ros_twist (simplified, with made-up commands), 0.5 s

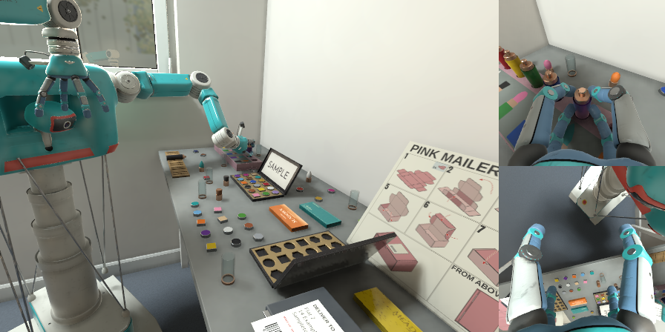R 289 26 307, 0 0 -100, 0 100 0, 126, tips 0 -73 123, 72 0 123, 0 72 123, -72 0 123. L 289 731 75, -7 92 -39, 69 33 64, 29, tips 0 20 123, 19 0 122, 0 -22 123, -24 0 123. Base. Camera 1032 -212 402, -58 74 -33, 78 63 4

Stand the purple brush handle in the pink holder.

right_twist: {linear: {x: 0.000, y: 0.000, z: 0.000}, angular: {x: 0.00, y: 0.00, z: 0.00}}
right_gripper: {position: 0.126}
right_thumb: {thumb_x: 0.000, thumb_y: 0.000, thumb_z: 0.000}
right_index: {index_x: 0.000, index_y: 0.000, index_z: 0.000}
right_middle: {middle_x: 0.000, middle_y: 0.000, middle_z: 0.000}
right_ring: {ring_x: 0.000, ring_y: 0.000, ring_z: 0.000}
left_twist: {linear: {x: -0.001, y: -0.001, z: -0.001}, angular: {x: 0.00, y: 0.00, z: 0.00}}
left_gripper: {position: 0.041}
left_thumb: {thumb_x: 0.001, thumb_y: 0.033, thumb_z: 0.008}
left_index: {index_x: 0.039, index_y: 0.005, index_z: 0.011}
left_middle: {middle_x: 0.004, middle_y: -0.048, middle_z: 0.015}
left_ring: {ring_x: -0.048, ring_y: 0.004, ring_z: 0.015}
cmd_vel: {linear: {x: 0.000, y: 0.000}, angular: {z: 0.000}}
